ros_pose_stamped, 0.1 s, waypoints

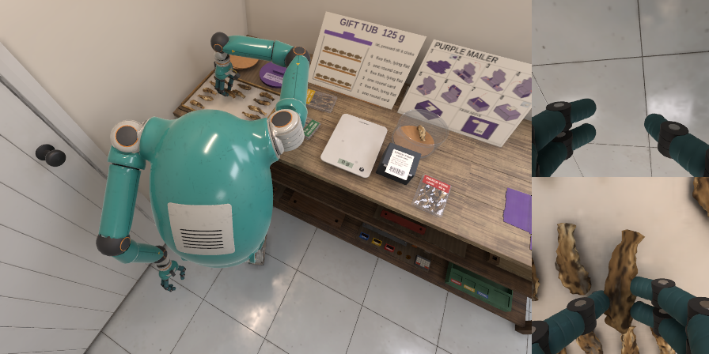R 495 24 829, 2 5 -100, -85 53 1, 14, tips 0 -17 145, 12 14 146, -12 15 146. L -250 251 340, -30 -11 -95, 77 -61 -17, 39, tips 0 29 146, 12 -28 146, -12 -28 146. Base. Camera -454 -212 1678, 51 4 -86, 4 -100 -3
right_pose: {position: {x: 0.4954, y: 0.0243, z: 0.8286}, orientation: {x: -0.486, y: 0.873, z: 0.016, w: 0.023}}
right_gripper: {position: 0.0140}
right_thumb: {thumb_x: 0.0000, thumb_y: -0.0166, thumb_z: 0.1449}
right_index: {index_x: 0.0115, index_y: 0.0140, index_z: 0.1462}
right_middle: {middle_x: -0.0115, middle_y: 0.0150, middle_z: 0.1460}
left_pose: {position: {x: -0.2503, y: 0.2515, z: 0.3403}, orientation: {x: -0.882, y: -0.442, z: 0.163, w: 0.017}}
left_gripper: {position: 0.0394}
left_thumb: {thumb_x: 0.0000, thumb_y: 0.0287, thumb_z: 0.1458}
left_index: {index_x: 0.0115, index_y: -0.0278, index_z: 0.1463}
left_middle: {middle_x: -0.0115, middle_y: -0.0278, middle_z: 0.1463}
base: {forward: 0.0000, left: 0.0000, turn_left: 0.000}

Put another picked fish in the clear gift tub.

right_pose: {position: {x: 0.4549, y: -0.1050, z: 0.8557}, orientation: {x: -0.544, y: 0.838, z: 0.031, w: -0.007}}
right_gripper: {position: 0.0000}
right_thumb: {thumb_x: 0.0000, thumb_y: -0.0096, thumb_z: 0.1424}
right_index: {index_x: 0.0115, index_y: 0.0078, index_z: 0.1441}
right_middle: {middle_x: -0.0115, middle_y: 0.0104, middle_z: 0.1443}
left_pose: {position: {x: -0.2510, y: 0.2510, z: 0.3411}, orientation: {x: -0.882, y: -0.442, z: 0.163, w: 0.017}}
left_gripper: {position: 0.0391}
left_thumb: {thumb_x: 0.0000, thumb_y: 0.0284, thumb_z: 0.1454}
left_index: {index_x: 0.0115, index_y: -0.0281, index_z: 0.1464}
left_middle: {middle_x: -0.0115, middle_y: -0.0281, middle_z: 0.1464}
base: {forward: -0.0001, left: 0.0001, turn_left: -0.001}
